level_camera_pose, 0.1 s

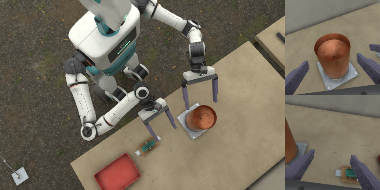R 114 955 51, 45 62 -65, -82 0 -57, 96. L 283 903 184, 20 62 -76, -97 0 -25, 128. Base. Camera 1927, 0 97 24, 100 0 0
R529739263545562435418500443096 L571726296520562424403500475128 B500500500

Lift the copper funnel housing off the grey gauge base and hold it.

L571729292
